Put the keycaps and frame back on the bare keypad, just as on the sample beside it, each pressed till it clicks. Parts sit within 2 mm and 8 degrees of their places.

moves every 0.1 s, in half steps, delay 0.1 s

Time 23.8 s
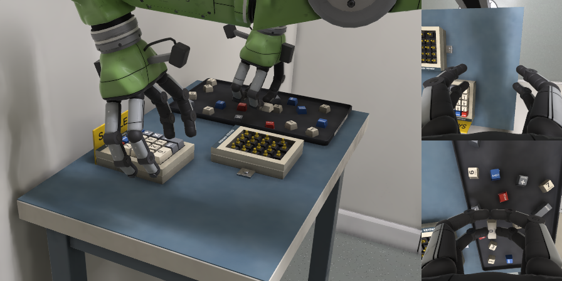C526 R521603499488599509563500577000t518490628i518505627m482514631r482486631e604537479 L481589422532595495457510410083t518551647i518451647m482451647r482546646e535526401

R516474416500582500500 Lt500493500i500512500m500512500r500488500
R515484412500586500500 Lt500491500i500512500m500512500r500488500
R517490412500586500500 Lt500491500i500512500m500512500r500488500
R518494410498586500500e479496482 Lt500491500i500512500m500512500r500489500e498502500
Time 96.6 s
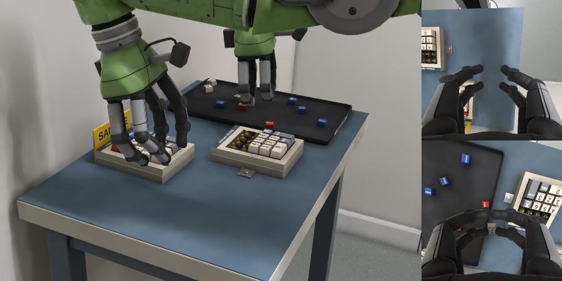C526 R521598481514599497474501404000t518490628i518506627m482513630r482487630e588545478 L481588422532595495457510410029t518523646i518477647m482477647r482523647e535528401

R485504391498526500500
R487506409498522500500
R491510432498516500500
R496514454498510500500
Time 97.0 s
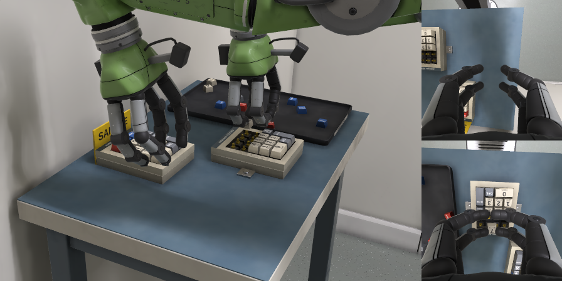C526 R518599460514599495458501409000t518490628i518506627m482513630r482487630e585546472 L481589421532595495457510410029t518523646i518477647m482477647r482523647e535528401

R499510476
R501502494498502502500
R502498502
hold
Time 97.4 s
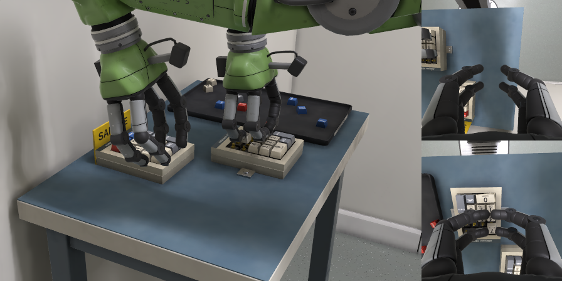C526 R517601455513599494455500411000t518490628i518506627m482513630r482487630e585546471 L481589421532595495457510410029t518523646i518477647m482477647r482523647e535528401

hold
hold
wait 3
R503510503e496514501
R502520502
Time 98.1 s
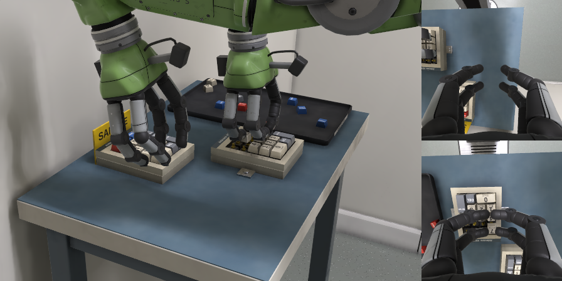C526 R517601455513599494455500411000t518490628i518506627m482513630r482487630e585547471 L481588421532595495457511410029t518523646i518477647m482477647r482523647e535529401

R504518501
R502504500498500500500
hold
hold
